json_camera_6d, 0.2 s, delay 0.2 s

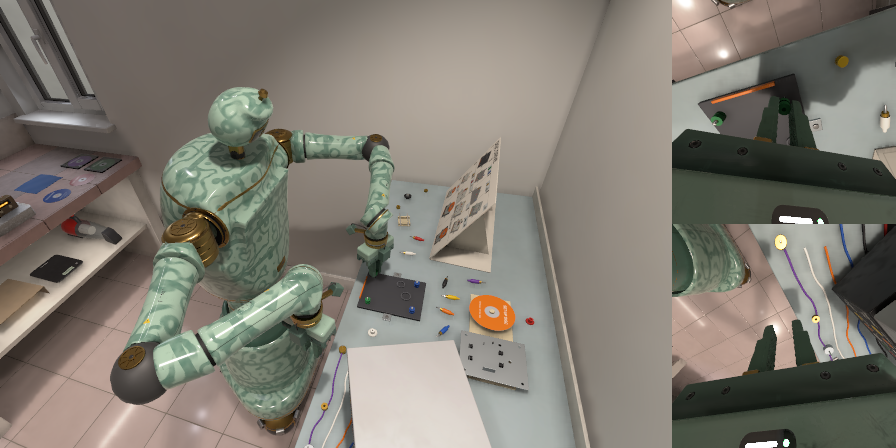R -54 281 806, 5 77 63, 84 32 -45, 21. L 122 145 1106, 5 78 63, 74 -45 50, 14. Base. Camera 857, -5 -77 -63
{"right": {"position": [-0.054, 0.281, 0.806], "rotation": [0.544, -0.553, 0.631, 0.838, 0.315, -0.446], "gripper": 0.021}, "left": {"position": [0.122, 0.145, 1.106], "rotation": [-0.671, -0.438, 0.599, 0.740, -0.453, 0.498], "gripper": 0.014}, "base": [0.000, 0.000, 0.000]}

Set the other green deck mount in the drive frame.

{"right": {"position": [-0.054, 0.281, 0.807], "rotation": [0.544, -0.553, 0.631, 0.838, 0.315, -0.446], "gripper": 0.021}, "left": {"position": [0.123, 0.152, 1.112], "rotation": [-0.671, -0.439, 0.598, 0.740, -0.453, 0.498], "gripper": 0.010}, "base": [0.000, 0.000, 0.000]}
